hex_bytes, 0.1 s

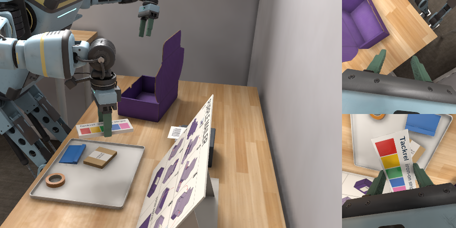R -162 516 937, 0 100 -1, -35 1 94, 64. L -96 440 1658, -13 90 -41, -49 30 82, 60. Base. Camera 656, 2 45 89, 100 -4 0

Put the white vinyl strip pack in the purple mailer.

7738FD8067F77EA680767800800800800800800739800800800
